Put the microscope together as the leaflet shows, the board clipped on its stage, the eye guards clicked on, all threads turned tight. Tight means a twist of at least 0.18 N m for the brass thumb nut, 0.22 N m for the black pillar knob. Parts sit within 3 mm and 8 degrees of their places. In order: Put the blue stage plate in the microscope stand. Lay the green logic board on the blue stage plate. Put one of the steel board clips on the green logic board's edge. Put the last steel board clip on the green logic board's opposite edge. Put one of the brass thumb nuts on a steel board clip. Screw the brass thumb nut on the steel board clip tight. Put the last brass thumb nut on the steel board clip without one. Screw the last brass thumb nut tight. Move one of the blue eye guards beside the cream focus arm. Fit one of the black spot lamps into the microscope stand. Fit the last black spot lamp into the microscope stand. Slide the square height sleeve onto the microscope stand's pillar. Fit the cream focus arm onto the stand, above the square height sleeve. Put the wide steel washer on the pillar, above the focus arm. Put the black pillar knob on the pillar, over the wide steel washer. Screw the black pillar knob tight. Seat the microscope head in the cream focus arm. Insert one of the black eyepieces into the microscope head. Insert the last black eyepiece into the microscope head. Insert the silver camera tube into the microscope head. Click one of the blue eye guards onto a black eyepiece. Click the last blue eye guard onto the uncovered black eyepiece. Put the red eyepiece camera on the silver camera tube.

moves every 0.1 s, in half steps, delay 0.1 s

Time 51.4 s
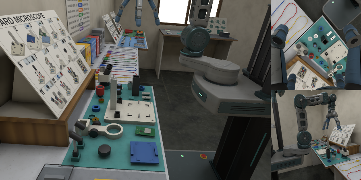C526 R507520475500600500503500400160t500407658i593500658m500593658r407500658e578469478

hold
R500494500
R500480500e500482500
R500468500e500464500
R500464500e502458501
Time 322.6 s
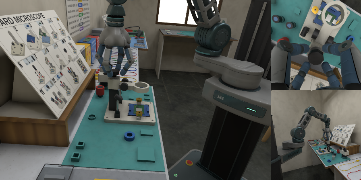C526 R487560415500600499487499401049t500466657i534500657m500534657r466500657e552475441

R501500498502392501500
R500500500501390503500
R500500500499390502500e502506504
R500500500500392500500
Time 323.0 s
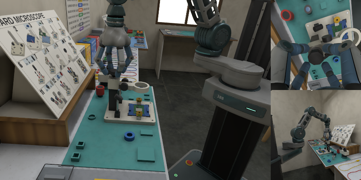C526 R487560414500600499570500429049t500466657i534500657m500534657r466500657e552475441

R500500500500400500500
R501498498500436500500
R500500500502476501500
hold
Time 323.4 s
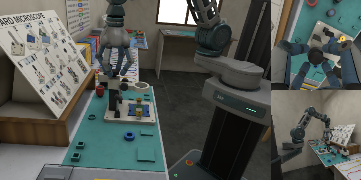C526 R487560414500600499595500470049t500466657i534500657m500534657r466500657e552475441

hold
R500500500500504500500t500505500i494500500m500494500r505500500
R500498500500506500500t500511500i488500500m500488500r511500500
R500500500500514500500t500511500
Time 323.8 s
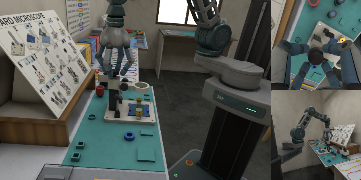C526 R487560415500600500595500468039t500471657i529500657m500529658r471500657e552475440

R500500500500528500500t500502499i495500498m500495498r504500498
R500500500500562500500t500505497i490500495m500490495r509500496
R500502500500592500500t500509495i484500491m500483491r516500492e502502501
R500500500500608500500t500510495i483500492m500483492r517500492
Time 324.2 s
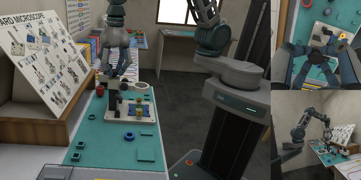C526 R487560414500600500573500432034t500473657i526500657m500526657r473500657e552475440

R500498500498610499500
R500498500498610499500t500509496i484500493r516500493
R500498500500610500500
R500498500500612500500e500502500
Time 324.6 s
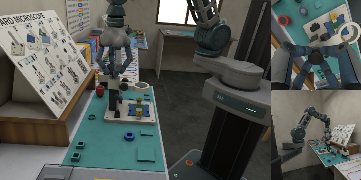C526 R487560414500600499501499400033t500474656i526500657m500526657r474500657e552474440

R500498500500612500500
R500498500500610500500
R500498500499610497500
R500498500498610499500
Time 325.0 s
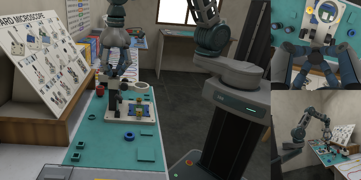C526 R487561414500600500435500424033t500474656i526500657m500526657r474500657e552474440

R500498500500610500500e500500500
R500498500500610500500
R500498500498610499500
R500498500498610499500
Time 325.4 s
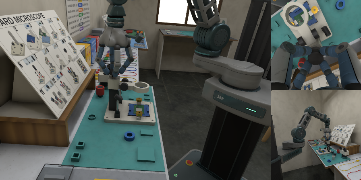C526 R487561414500600499400500505033t500474656i526500657m500526657r474500657e552473440

R500498500500610500500
R500498500500610500500
R500498500498612499500e499500502
R500498500498612499500
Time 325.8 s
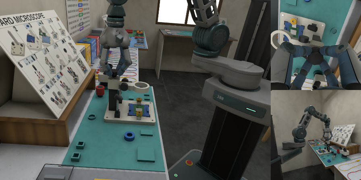C526 R487561414500600500428500569033t500474656i526500657m500526657r474500657e552473439

R500498500500610500500
R500498500500610500500
R500496500500610500500e502500501
R500496500498610499500
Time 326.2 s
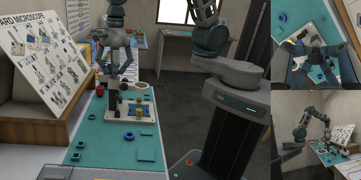C526 R487561414500600500511500599033t500474656i526500657m500526657r474500657e551472439

R500498500498610499500
R500498500500610500500
R500496500500604500500
R500496500500566500500
